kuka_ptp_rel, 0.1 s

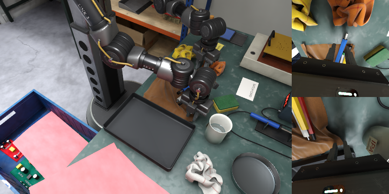R joints 21 -5 -13 68 8 -90 -79, 538 -156 34, 0 0 -100, 100 -8 0, 19. L joints 13 -6 -24 87 -3 -101 -78, 461 75 74, 0 0 -100, 96 -26 0, 29. Torso joints 865. Base. Camera 637 -634 741, -35 51 -79, 83 56 0

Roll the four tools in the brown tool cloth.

R: PTP_REL {A1 -0.14, A2 0.10, A3 -0.28, A4 1.30, A5 0.05, A6 -1.14, A7 0.18}
R: GRIP(22.2)
